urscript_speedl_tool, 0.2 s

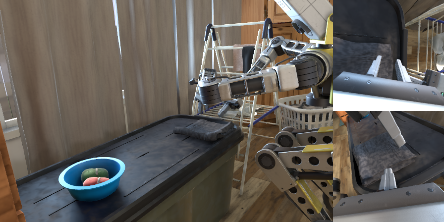R 253 422 1335, -70 58 -43, -53 0 85, 0. L 164 384 1326, -10 89 44, 77 -22 60, 40. Camera 917, -2 28 96, 100 7 0

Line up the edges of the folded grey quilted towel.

speedl(in_tool([0.000, 0.000, 0.000, 0.00, 0.00, 0.00]), a=5) # right
rq_move(254) # right
speedl(in_tool([-0.020, 0.007, -0.009, 0.00, -0.08, 0.23]), a=5) # left
rq_move(163) # left
